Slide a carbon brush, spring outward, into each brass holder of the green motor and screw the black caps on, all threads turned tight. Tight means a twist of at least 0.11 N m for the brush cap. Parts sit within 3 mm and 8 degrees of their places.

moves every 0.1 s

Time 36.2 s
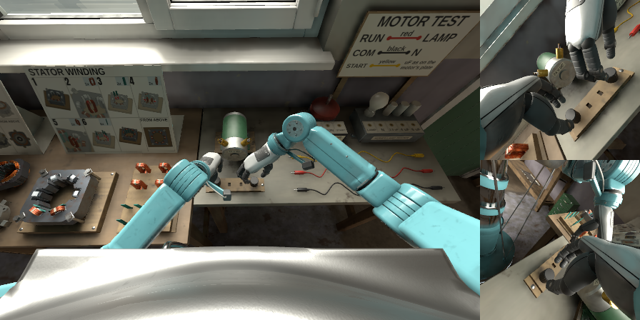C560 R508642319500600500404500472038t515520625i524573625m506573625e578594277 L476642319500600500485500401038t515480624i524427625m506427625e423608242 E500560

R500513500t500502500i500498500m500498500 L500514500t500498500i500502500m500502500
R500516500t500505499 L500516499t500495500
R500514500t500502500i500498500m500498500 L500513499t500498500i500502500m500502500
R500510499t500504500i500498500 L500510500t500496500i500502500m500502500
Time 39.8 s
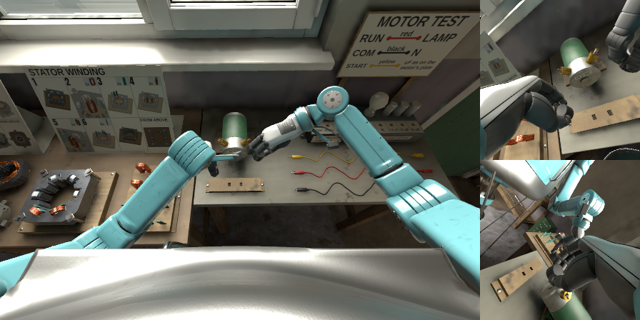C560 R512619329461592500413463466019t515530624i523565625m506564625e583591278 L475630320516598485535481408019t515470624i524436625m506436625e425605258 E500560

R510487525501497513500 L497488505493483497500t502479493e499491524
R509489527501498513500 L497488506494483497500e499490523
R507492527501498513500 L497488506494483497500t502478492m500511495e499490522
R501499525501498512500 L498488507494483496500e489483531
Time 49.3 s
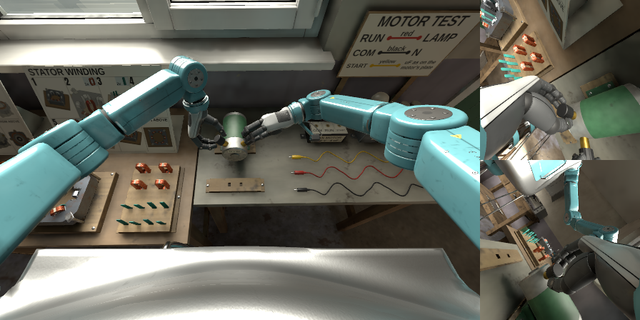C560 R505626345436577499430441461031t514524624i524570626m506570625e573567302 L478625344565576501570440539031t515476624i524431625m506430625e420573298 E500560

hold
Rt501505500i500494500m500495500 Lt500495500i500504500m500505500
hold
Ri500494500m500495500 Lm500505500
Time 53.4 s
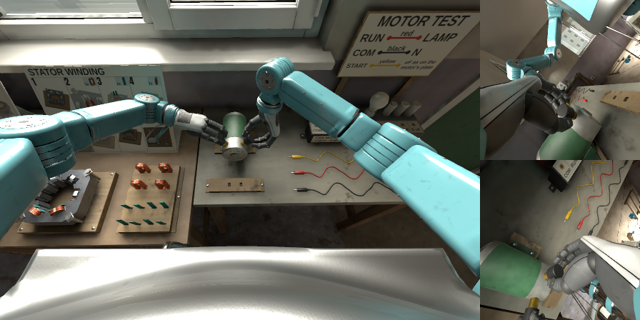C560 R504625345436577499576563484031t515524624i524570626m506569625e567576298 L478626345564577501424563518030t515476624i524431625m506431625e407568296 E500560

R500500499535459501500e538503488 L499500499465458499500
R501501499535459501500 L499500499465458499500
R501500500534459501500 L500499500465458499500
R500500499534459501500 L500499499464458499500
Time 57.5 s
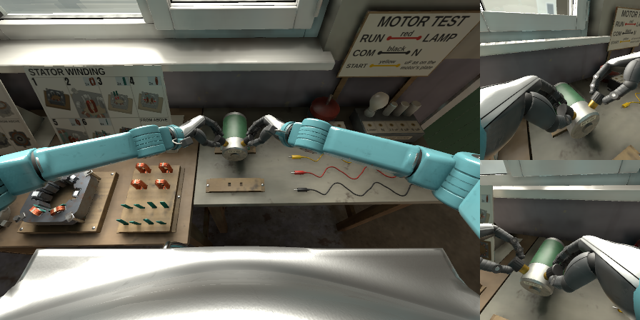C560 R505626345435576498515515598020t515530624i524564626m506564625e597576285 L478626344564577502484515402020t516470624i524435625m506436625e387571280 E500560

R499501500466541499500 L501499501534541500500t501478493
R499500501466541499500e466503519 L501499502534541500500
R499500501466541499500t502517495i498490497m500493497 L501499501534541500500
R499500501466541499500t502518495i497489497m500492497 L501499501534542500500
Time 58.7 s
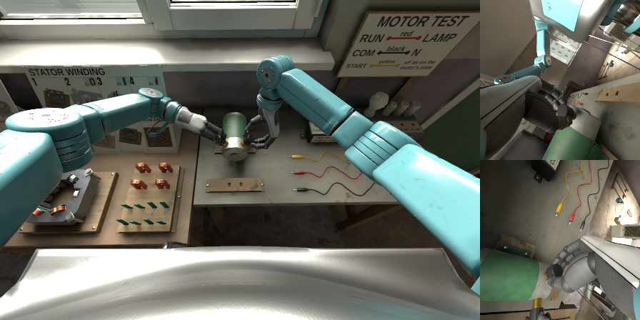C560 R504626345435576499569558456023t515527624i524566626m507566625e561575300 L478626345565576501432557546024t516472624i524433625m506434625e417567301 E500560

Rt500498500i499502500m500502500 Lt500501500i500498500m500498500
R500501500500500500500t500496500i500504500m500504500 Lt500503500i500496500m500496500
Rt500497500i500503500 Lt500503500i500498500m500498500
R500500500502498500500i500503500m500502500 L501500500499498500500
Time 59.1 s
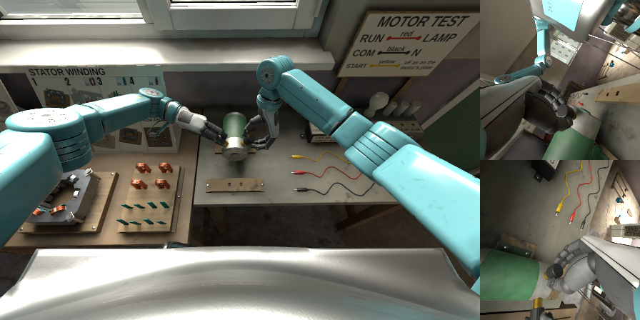C560 R504626345435576499569558456030t515524624i524570626m507570625e561575300 L478626345565576501432557545030t516475624i524430625m506431625e417567301 E500560

R500500501513485500500 L500500500488485500500m500499500
R501500500526469500500i500500499 L500500499474469500500t500501500
R500500499533460500500e536505490 L499500499466460500500
R500500499535459500500 L499499499465458499500
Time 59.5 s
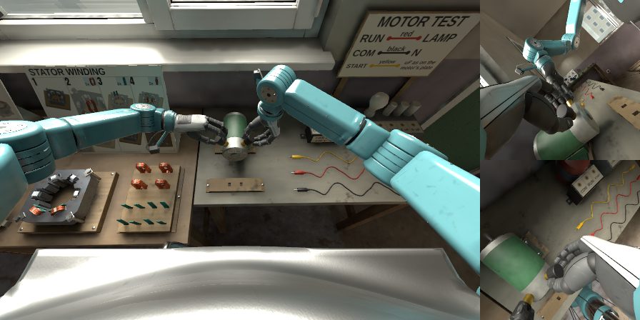C560 R504626345436577499576564514031t515524624i524570625m507570625e570577297 L478626345564577501424564488031t516476624i524430625m506430625e402567294 E500560

R501500499535459501500 L499499500465457499500
R501500499534459501500 L499500500465457499500
R500500500534459501500e538498483 L500500499465458499500
R500500500534459501500 L500500499465458499500
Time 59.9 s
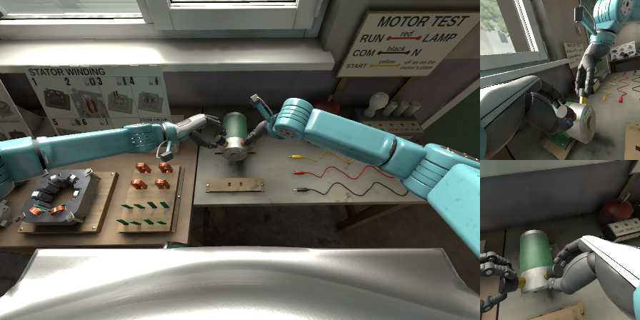C560 R504626345436577499544539581031t515524624i524570625m507570625e586578290 L478626345564576501455540420031t516476624i524430625m506430625e389567284 E500560

R501500500534459501500 L500500499465458500500
R501500500535459501500 L499501499465459500500
R501501501535459501500e522489492 L499501500465459500500
R501501502534459501500 L500501500466458500500
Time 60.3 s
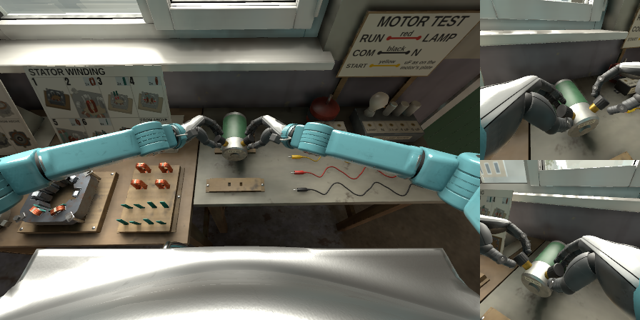C560 R504626344436577498493496600031t515524624i524570625m507570625e598575284 L478626344565576500505496400031t516476624i524430625m506430625e389573280 E500560

R501500503534460501500 L500501501466458500500e524507516
R501499503535460502500 L499500501465459501500
R501499502535459502500 L499500501465459501500
R501500501534458501500 L500501501465459501500
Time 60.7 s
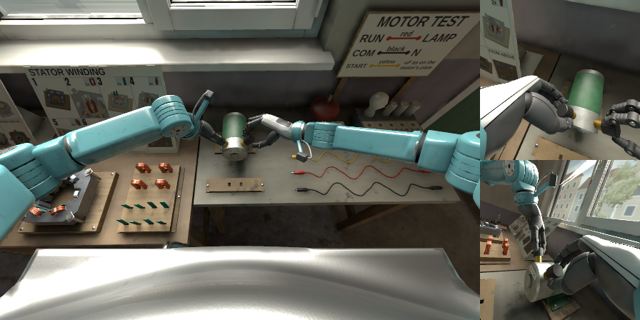C560 R505626345436577500437447556031t515524624i524570625m507570625e597568290 L478626344565576501563447443031t516476624i524430625m506430625e400575287 E500560

R500499501534458500500 L500500502465459501500
R499499500534459500500 L500500501465459500500e536497520
R498499500534459501500 L500500501465458500500
R498499500532460501500 L500499501467460501500
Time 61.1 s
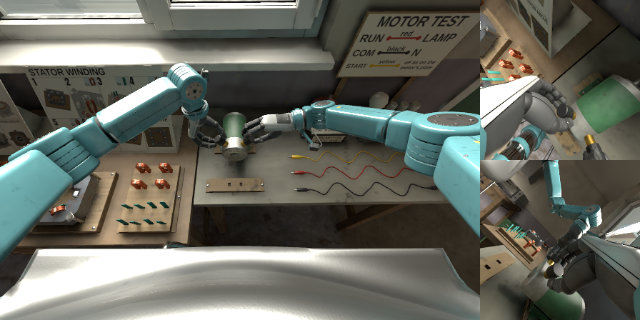C560 R505627345436576500425437480031t515524624i524570625m507570625e582567299 L478626344565576501574436520031t516476624i524430625m506430625e415575295 E500560

R499498500520474500500 L501499500478475501500
R499498499507490500500 L500500500492491500500
hold
R499500500500500500500t501502500i500499500m500498500 Lt500498500i500502500m500502500
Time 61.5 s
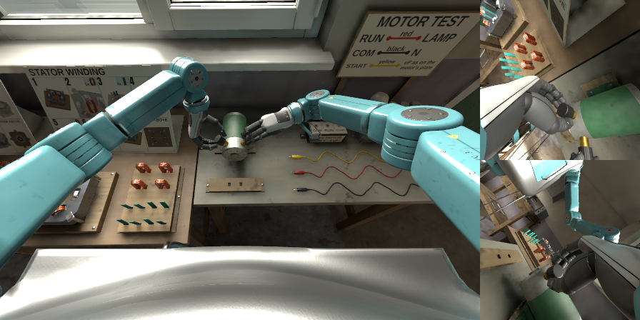C560 R505626345436576499430440461031t515524624i524570625m507570625e572567303 L478625344565576501570440539031t516476624i524430625m506430625e421575298 E500560

Rt501505500i500496500m500495500 Lt500495500i500505500m500505500
R499500500 Lm500505500
Rt500504500i500496500m500495500 Lt499496500i500505500m500505500
Rt500499500i500496500m500501500 Lt499499500i500501500m500501500
Ri500496500m500501500 Lt500491498i499505499m500504498
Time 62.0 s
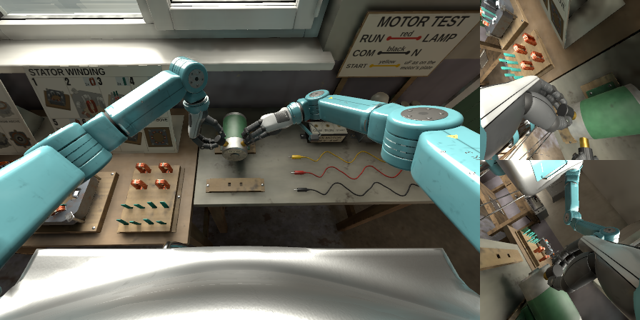C560 R505626345436577499430440461025t515526624i524565625m507566625e572567303 L478626344564576501570440539022t515471624i524434626m506434625e421575297 E500560

Rt500505499i500499500m500497499 L501500500t502481494i498509497m499509496
Rt501517495i499495498m499491497 Lt503473489i498514495m499513494
R501500500498502500500t502519495i499494498m499490497 L500500500501502500500t502475490
R500500500487515500500t502518495i498492498 L500500500513515500500t502475490i498515495m500514494
R500500500475531500500t502519494i498491497m500491496 L500500500526530501500m500513495
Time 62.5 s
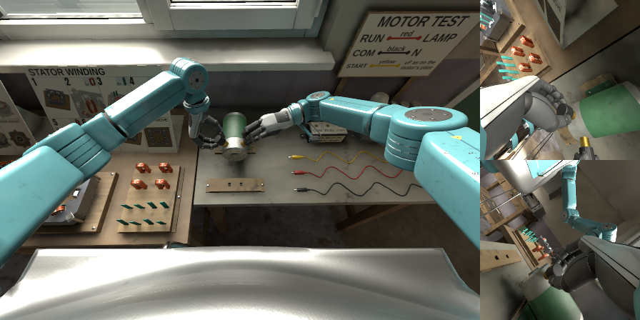C560 R505626345436577498427438472020t515529624i524565625m506564625e576567301 L478626344565576501573438528019t515469624i524435625m506436625e419575296 E500560

R500500499468539500500t502519494 L500500500533539501500
R500500499466541500500t502521493i499490497m500490496 L499501500535541500500t503475491i498514496e463500485
R500500500465541500500t503524492i499489497m500489496 L499501500535541500500
R500499500465541500500t504526490i498488496m499488495 L499501500534541500500t503477491i498513496m500512495
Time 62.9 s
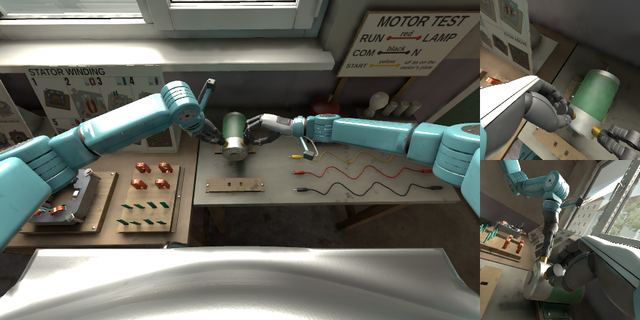C560 R505626345436577499432444547020t514529624i524564625m507564625e594567293 L478626344564577502568444452019t515470624i524436625m506436625e404575290 E500560

R499499500465541500500t504527490 L500500501534541500500t503478492i498511496m500511496
R499500500466541500500t504526491 L500500501534541500500t503480493i498510497m500510496e469495479
R499500500466541499500t504525491i498490497 L500500501534541500500
R500500500466541499500e492521490 L500500501534541500500
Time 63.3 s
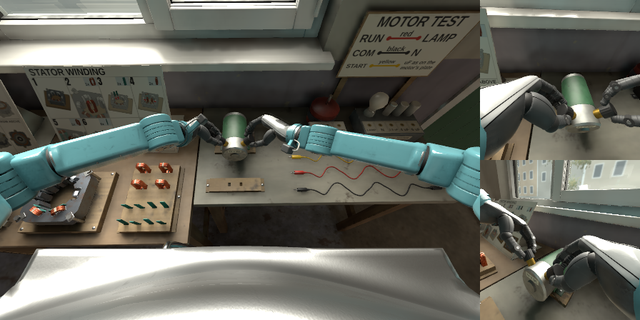C560 R504626345436576498477483596019t514530624i524564625m505564625e599573285 L478626344564577501522483404019t515470624i524436625m507436625e391574281 E500560

R500500500466541499500t505523492m500489496 L500500501535541500500t502480494
R499500501466541500500 L501500501535541500500
R499500501466541500500t504522493i498490497m500490496e470507515 L501500501534541500500
R500500501466541499500t504521493 L501499501534541499500
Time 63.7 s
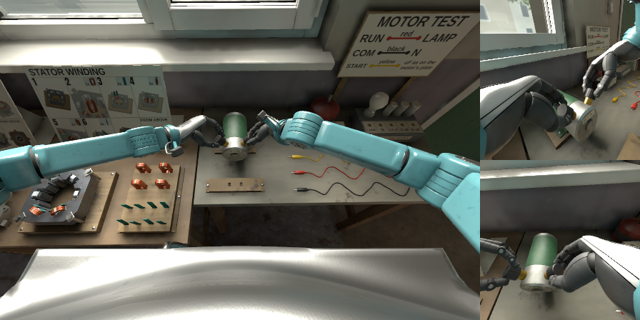C560 R504626345435576499536532588019t514530624i524565625m505564625e590579287 L478626345564577502463532413020t516470624i524436625m507436625e387568282 E500560

R500500501466540499500 L501499501534541499500m499509497e517494520
R500500501465540499500t503520493i499490497 L501499501534541500500
R500500501465541499500 L501499501534541501500t502481494i498509497m499508497
R500500501466541499500 L502499501534541501500m500508497
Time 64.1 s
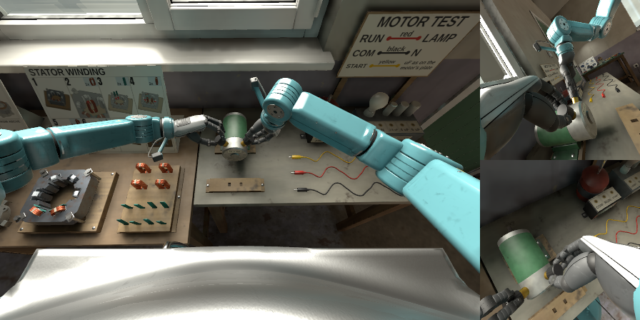C560 R504626345435576499573563527019t515530624i524565625m505564625e574580294 L478626345564577502426562474019t516470624i524435625m506436625e396567291 E500560

R500500501466540499500e463492515 L502499501534541500500t501482494
R500500501467539499500t503516495i498492498m500492497e470485517 L502499501532540500500t501486496i499508498m500506498
R500500501477527499500t501506498i499497499m500497499 L502499500522528501500t500495499i500503499m500503499
R500500500490512499500t500499500i500501500m500501500 L502499500510513500500t500501500i500499500m499500500
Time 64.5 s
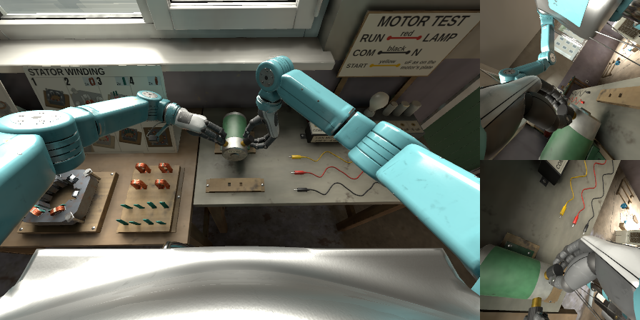C560 R504626345435576499570559460020t514529624i524565625m505564625e562575300 L478626345564577501430558542020t517471624i524435625m506436625e414567300 E500560

R500500500497503500500t500499500m500501500 L501499500503504500500t500501500m500499500
Rt500499500i500502500m500502500 L501500500t500501500i500498500m500498500
Rt500498500i500502500m500502500 Lt500502500i500498500m500497500
R500500500501500500500t501497500i500504500m500504500 Lt499503500i500496500m500496500
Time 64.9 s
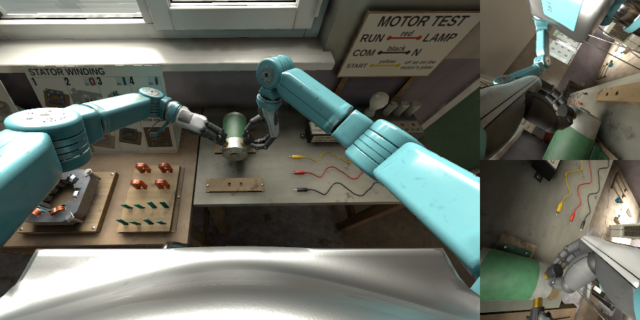C560 R504626345435576498569557456024t514527624i524567625m505566625e561575300 L478626345564577501432557546024t517473625i524433625m506434625e417567301 E500560

Ri500503500m500503500 Lt499503500i500498500
Ri500501500
R500500500502498500500t500499500 L500500500499498500500
R500500500513485500500m501500500 L500500500489486500500m501499500
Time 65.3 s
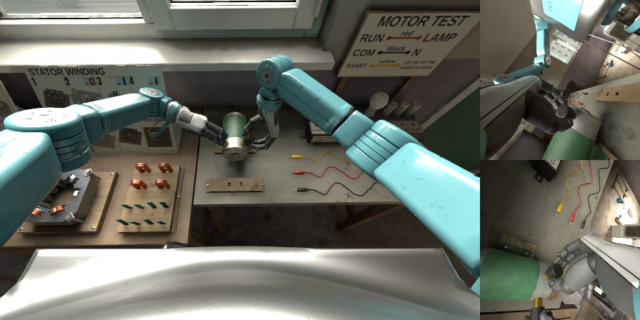C560 R504626345435576499569558457030t515525624i524570625m506570625e561575300 L478626345564577501431557545030t516476625i524430625m506431625e416567300 E500560

R500500500525470500500e526503494 L500500500476471499500
R500500499532462500500 L499499499469463499500
R501500499534460500500 L499499499468461499500t499500500
R501501499533460501500 L499500500468461499500
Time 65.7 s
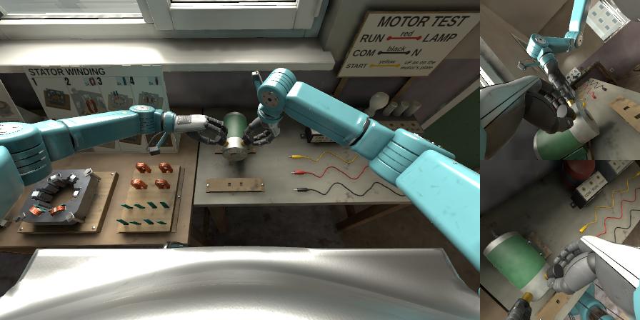C560 R504626345436577499575562523030t515524624i524569625m506569625e574577296 L478626345564577501424563484031t516476625i524430625m506430625e399568292 E500560

R500500500533460501500e537500485 L499500500468461499500
R500500500533460501500 L499500500468461499500
R501500499534460501500 L500500499468462499500
R501501500534460501500e533497482 L500501499468462500500
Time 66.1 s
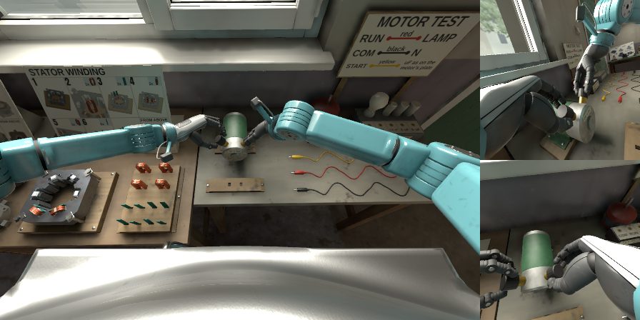C560 R504626345436577499540535584030t515524624i524569625m507569625e589577289 L478626345565576501453541421031t515476625i524430625m506430625e388568283 E500560

R501500500533460501500 L500500500468462500500
R501500501533461501500 L499500500468462500500
R501500502534461501500 L499500500468462500500
R501500502534460501500 L500501500468462500500
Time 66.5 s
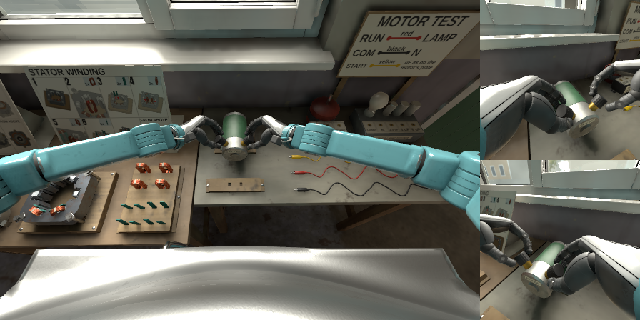C560 R504626345436577499483488598030t515524624i524569625m507569625e599574285 L478626344565576501506496400031t515476625i524430625m507430625e389573280 E500560

R501500502534460501500 L500501501469462501500
R501500502533460502500 L499501501468462501500e527505519
R500499501533460501500e482493519 L499500501468462501500
R499499501533460501500 L500500501468462501500
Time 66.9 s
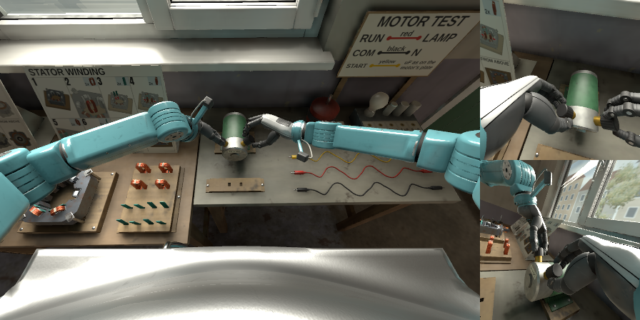C560 R505626345436577500436446555030t515524624i524569625m507569625e596568291 L478626344565576501556453431031t515476625i524430625m507430625e399576286 E500560

R499500500533459501500 L500501501468462501500
R499499500533459500500 L500500501468462500500
R499499500531462500500 L500500501470464500500e531496516
R499498500520475501500 L500500500480477501500
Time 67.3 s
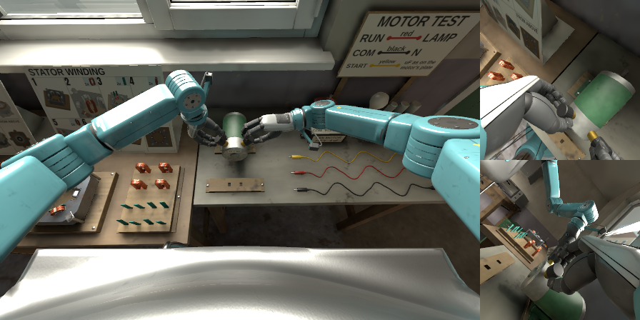C560 R505627345436577499425437482030t515524624i524569625m507569625e579568300 L478626344565576501576435497031t515476625i524430625m507430625e413576294 E500560

R499498499508490501500 L500499500492491501500
R499499499501498500500
Rt500501500i500498500m500498500 Lt500497500i500502500m500503500
Rt500507500i500493500m500492500 Lt500492500i500508500m500508500
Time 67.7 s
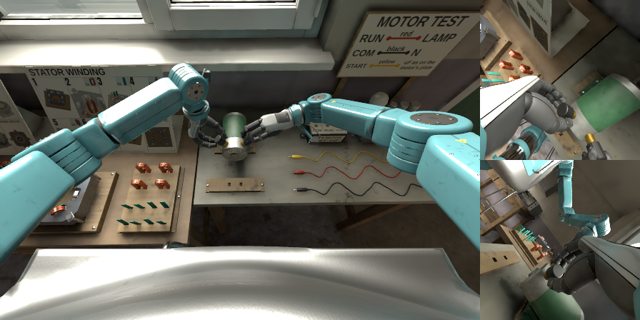C560 R505626345436577499427438471030t515524624i524569625m507569625e575568301 L478626344564577501576436508030t515476625i524431625m507431625e415576295 E500560

Rt501504500i500496500m500497500 Lt500497500i500501500m500501500
Rt501510498i499496499m500495498 Lt501489497i499505498m500504498
Rt502520494i498492497m499492496 Lt502479493i498510497m499509496
Rt503529489i498487495m499487494 Lt503472488i498515495m499514494
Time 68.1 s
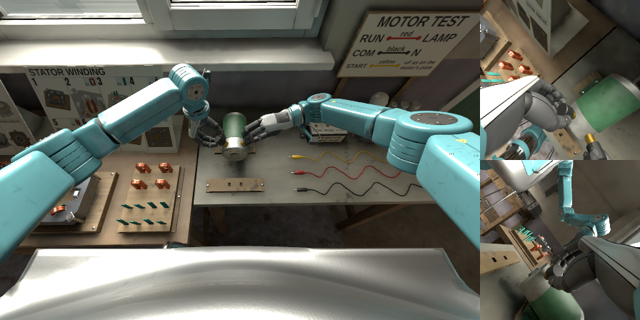C560 R505626345436577499427438471021t515529624i524565625m506565625e575568301 L478626344564577501576436508021t515469624i524434625m506434625e415576295 E500560

R500500500499502500500 L499500500502502500500t503474489
R500500500488515500500t503528489i498485495m500486494 L499501500512514500500t502473489i498516495m500514494
R500500500475530500500 L499501501524528500500
R500500500468538500500 L499501500530536500500t503473489
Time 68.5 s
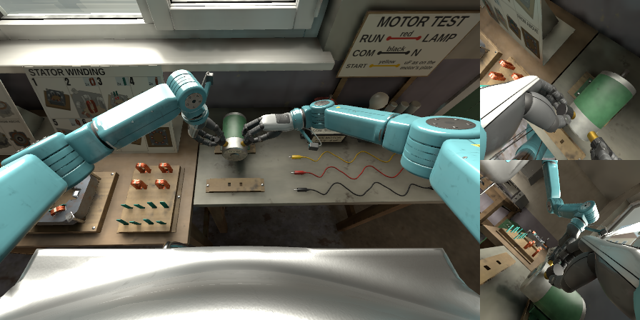C560 R504627345436577499423436499019t515530624i524565625m507564624e584569298 L478626344564577501575437481019t514469624i524435625m506435625e410576293 E500560

R499500500466540500500i497486496 L499500500532538500500
R499500500466540500500 L499500501532538500500e466498482
R499500500467540500500 L499500501532538500500
R499500500467540499500 L500500501532538500500
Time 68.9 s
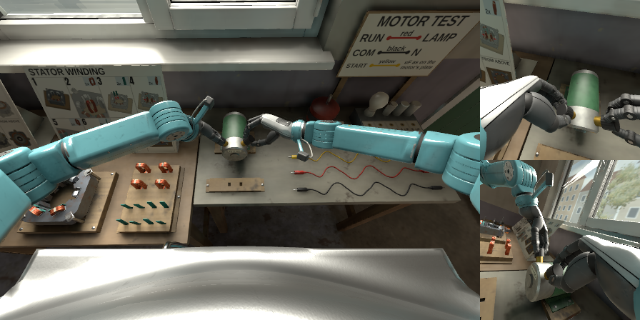C560 R504626345435576499444454569019t515530624i524564625m507564624e598569290 L478626344564577501546462420019t514469624i524436625m506435624e397576285 E500560

R499500500467540499500 L500500501532538500500
R499500500467539500500 L500500501532537500500e480490488
R499500500467539500500 L500500501531537500500
R499500501467540499500 L500500502531538500500
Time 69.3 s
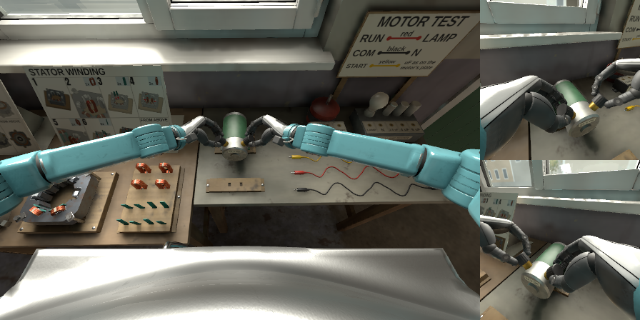C560 R504626345435576498496499600019t514530624i524564625m507564625e598574285 L478626344564577501494507400019t514469624i524436625m506435624e388572279 E500560

R499500501467540499500 L500499502532538500500
R499500501467540499500 L500499502532537500500t505471489m499513495
R499500501466540499500e467503519 L501499502531537500500
R499500501466540499500 L501499502531538500500
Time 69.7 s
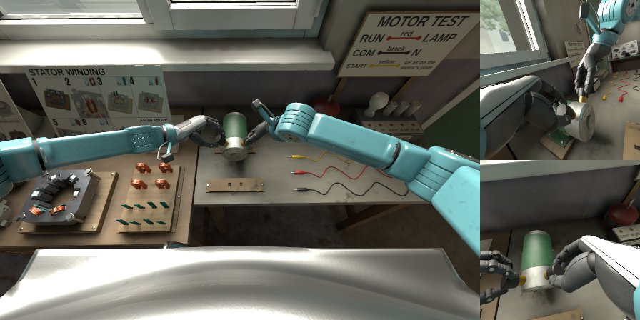C560 R504626345435576499551544574019t514530624i524564625m507564625e586578290 L478626344564577502445548432019t515470624i524436625m506436625e389566285 E500560

R500500501467540499500 L501499502531538500500
R500500501467539499500 L502499501531538500500
R500500501466539499500e463494515 L502499500531538501500
R500500501466540499500t508525490i498488496m499487495 L502499499532538501500
